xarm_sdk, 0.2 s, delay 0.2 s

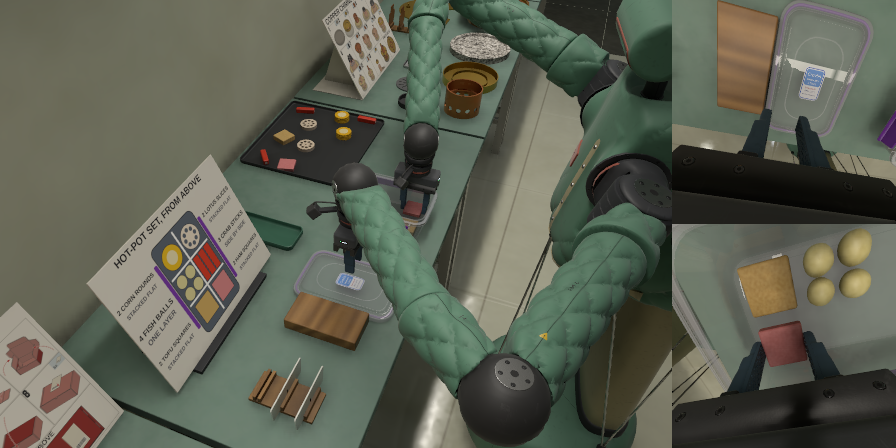R 518 -12 853, 0 -1 -100, 99 -13 0, 47. L 603 333 961, 0 -1 -100, -14 -99 1, 31. Base. Camera 408 1195 1863, 19 -72 -67, -97 -26 0
right.set_servo_cartesian([518.1, -11.7, 853.2, -179.9, 0.3, 82.8])
right.set_gripper_position(366)
left.set_servo_cartesian([602.8, 332.8, 961.4, 179.6, 0.0, -8.2])
left.set_gripper_position(239)
base.move(0.0, 0.0, 0.0)

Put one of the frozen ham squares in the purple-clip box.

right.set_servo_cartesian([518.2, -11.7, 840.4, -180.4, 0.1, 82.8])
right.set_gripper_position(443)
left.set_servo_cartesian([602.8, 332.9, 961.6, 179.6, 0.0, -8.2])
base.move(0.0, -0.1, 0.0)
